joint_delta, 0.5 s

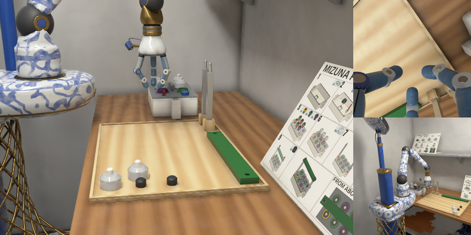R joints -32 29 -53 124 34 42 -66, 419 -84 160, 0 -1 -100, 92 38 0, 32, tips 0 -24 146, 21 12 146, -20 12 147. Torso joints 586. Base. Camera 315 -1283 394, 14 95 -28, 99 -15 0

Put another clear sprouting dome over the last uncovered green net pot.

R731540528450528512294499t500500500i500500500m500500500 B500500500
